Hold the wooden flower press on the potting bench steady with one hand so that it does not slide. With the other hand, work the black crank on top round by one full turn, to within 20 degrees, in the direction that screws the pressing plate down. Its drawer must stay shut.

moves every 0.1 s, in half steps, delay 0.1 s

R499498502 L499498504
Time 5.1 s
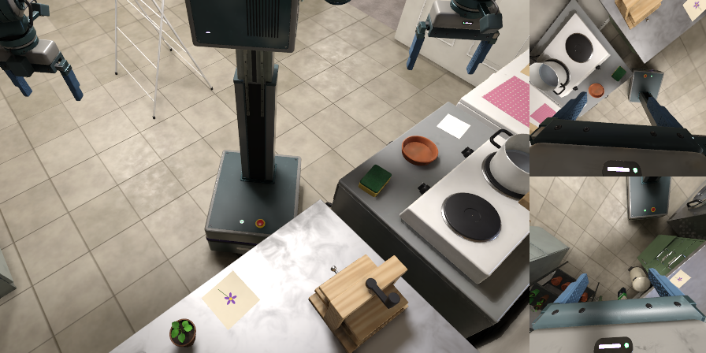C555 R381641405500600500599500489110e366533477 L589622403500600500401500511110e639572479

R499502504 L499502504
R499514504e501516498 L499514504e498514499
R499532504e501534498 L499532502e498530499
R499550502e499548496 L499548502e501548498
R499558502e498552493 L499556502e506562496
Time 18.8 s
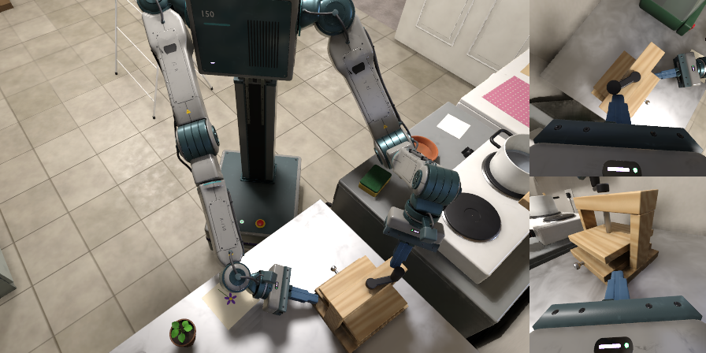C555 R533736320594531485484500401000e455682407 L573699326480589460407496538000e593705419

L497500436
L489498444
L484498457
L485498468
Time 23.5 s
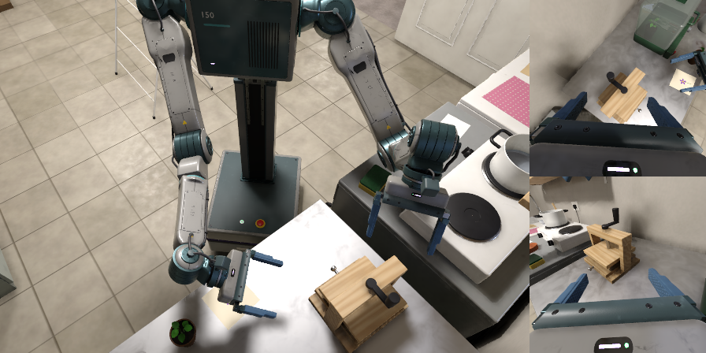C555 R508711318593533486485500401110e448701417 L568673329483581444407505535110e593699414

hold
hold
hold
hold
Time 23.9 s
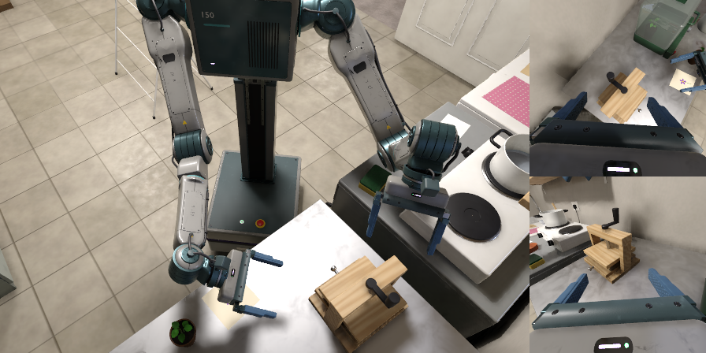C555 R508711318593533486485500401110e448701417 L568673329483581444407505535110e593699414

done
